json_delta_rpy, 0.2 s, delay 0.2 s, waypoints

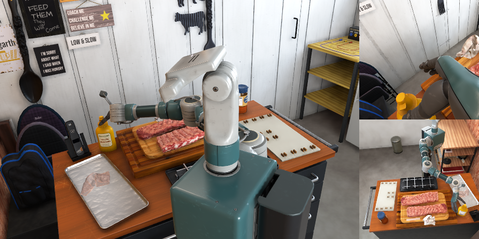R 829 -339 164, 79 8 -61, 10 -99 0, 96, tips 15 -12 123, 21 106 124, 4 107 126, -12 106 122, -28 104 102. Base. Camera -207 476 826, 53 -70 -48, -82 -57 -8

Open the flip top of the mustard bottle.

{"arm": {"position": {"x": 8.7, "y": -10.3, "z": 10.7}, "rotation": {"roll": 0.0, "pitch": -0.1, "yaw": -0.1}, "thumb": {"thumb_x": 0.0, "thumb_y": -0.4, "thumb_z": 1.0}, "index": {"index_x": 0.5, "index_y": -0.1, "index_z": 0.1}, "middle": {"middle_x": -0.1, "middle_y": 0.2, "middle_z": 0.0}, "ring": {"ring_x": 0.1, "ring_y": 0.2, "ring_z": -0.1}, "little": {"little_x": 0.0, "little_y": 0.6, "little_z": -0.1}}, "base": {"forward": -0.1, "left": 0.0, "turn_left": 0.0}}
